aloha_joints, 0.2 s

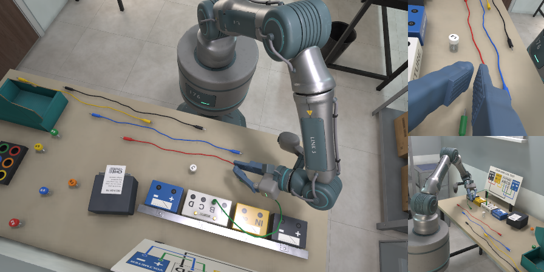R joints -49 50 83 -31 95 -22, 443 272 104, -4 -83 -55, -99 10 -7, 6. Torso joints 114. Base. Camera 712 258 830, -39 -16 -91, -45 89 4
[-0.848, 0.869, 1.456, -0.550, 1.664, -0.389, 0.06, 0.114, 0.000, 0.000, 0.000]

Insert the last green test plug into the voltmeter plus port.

[-0.932, 0.939, 1.415, -0.573, 1.730, -0.473, 0.39, 0.114, 0.000, 0.000, 0.000]
